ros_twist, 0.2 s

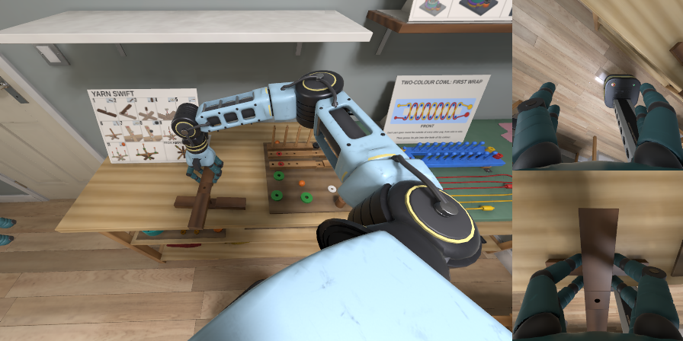R 506 -128 111, 0 0 -100, -60 -80 1, 34, tips 19 -24 130, 19 25 131, -19 25 131, -19 -25 131. L 468 313 282, 0 0 -100, 0 -100 0, 112, tips 19 66 131, 19 -66 131, -19 -66 131, -19 66 131. Base. Head -37 51. Camera 116 -45 584, 51 -38 -78, -60 -80 0

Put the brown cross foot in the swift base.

right_twist: {linear: {x: -0.002, y: -0.002, z: -0.017}, angular: {x: 0.00, y: 0.00, z: 0.00}}
right_gripper: {position: 0.019}
right_thumb: {thumb_x: 0.000, thumb_y: 0.000, thumb_z: 0.000}
right_index: {index_x: 0.000, index_y: 0.000, index_z: 0.000}
right_middle: {middle_x: 0.000, middle_y: 0.000, middle_z: 0.000}
right_ring: {ring_x: 0.000, ring_y: 0.000, ring_z: 0.000}
left_twist: {linear: {x: 0.000, y: 0.000, z: 0.000}, angular: {x: 0.00, y: 0.00, z: 0.00}}
left_gripper: {position: 0.112}
left_thumb: {thumb_x: 0.000, thumb_y: 0.000, thumb_z: 0.000}
left_index: {index_x: 0.000, index_y: 0.000, index_z: 0.000}
left_middle: {middle_x: 0.000, middle_y: 0.000, middle_z: 0.000}
left_ring: {ring_x: 0.000, ring_y: 0.000, ring_z: 0.000}
cmd_vel: {linear: {x: 0.000, y: 0.000}, angular: {z: 0.00}}
head: {pan: 0.00, tilt: 0.00}
